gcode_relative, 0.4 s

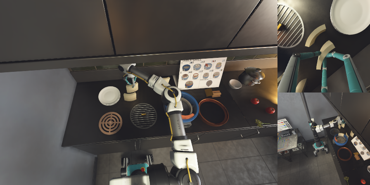R 720 -15 1020, 0 0 -100, 97 24 0, 8, tips 0 -16 197, 4 6 196, -4 6 196. Base. Head -6 56. Camera 90 -12 1852, 55 -5 -83, -10 -100 0

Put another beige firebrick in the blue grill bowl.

G91 G1 X-13.2 Y-34.0 Z84.9 A0.1 B-0.1 C7.6 S30.9
M100 (thumb) 0.0 -1.2 -0.6
M100 (index) 2.0 -1.5 -0.5
M100 (middle) -1.7 -2.5 -0.4
